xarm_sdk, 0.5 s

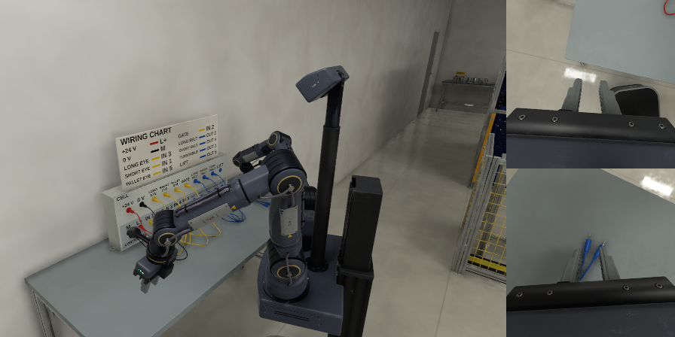R 330 -614 99, -56 -14 -81, -25 97 0, 26. L 407 407 255, 36 -8 -93, -21 -98 0, 26. Base. Camera -49 1029 890, 24 -90 -37, -96 -27 2
right.set_servo_cartesian([329.7, -614.1, 99.2, 179.7, -35.4, -165.6])
right.set_gripper_position(202)
left.set_servo_cartesian([406.6, 407.3, 255.3, 179.9, -21.8, -12.2])
left.set_gripper_position(203)
base.move(0.0, 0.0, 0.0)

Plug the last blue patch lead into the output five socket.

right.set_servo_cartesian([310.4, -630.7, 65.6, 180.0, -44.9, -184.6])
left.set_servo_cartesian([407.0, 407.3, 255.1, 180.2, -22.0, -12.2])
base.move(0.1, 0.0, 0.0)
